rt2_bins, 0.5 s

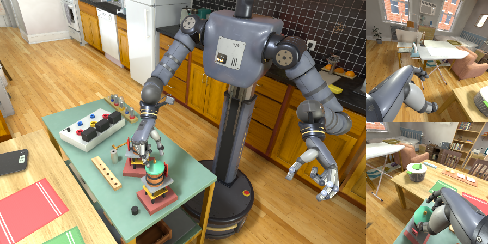R 607 18 963, -2 47 -88, 100 2 -1, 37, tips 15 11 125, 15 83 126, 6 44 74, -10 41 65, -21 39 59. L 499 461 1057, 71 -15 -68, -21 -98 0, 69, tips 15 -5 125, 23 -89 125, 6 -89 126, -10 -40 66, -21 -39 60. Base. Camera 1061 444 1547, -67 -47 -57, -60 80 6

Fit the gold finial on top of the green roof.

0 129 149 119 100 104 60 101 128 125 128 128 132 128 128 128 128 128 128 128 128 128 128 128 128 128 128 128 128 70 128 128 128 128 128 128 128 128 128 128 128 128 128 128 128 128 128 128
